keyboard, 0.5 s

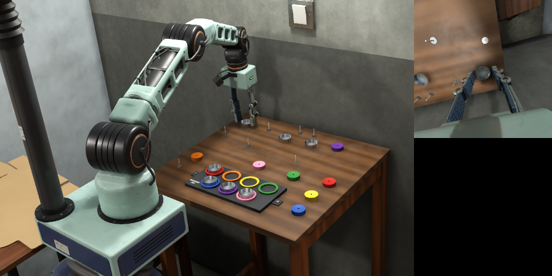R 32 851 1764, 5 100 6, -76 0 64, 50. Base. Camera 882, -5 46 89, 99 11 0

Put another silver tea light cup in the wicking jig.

> x11
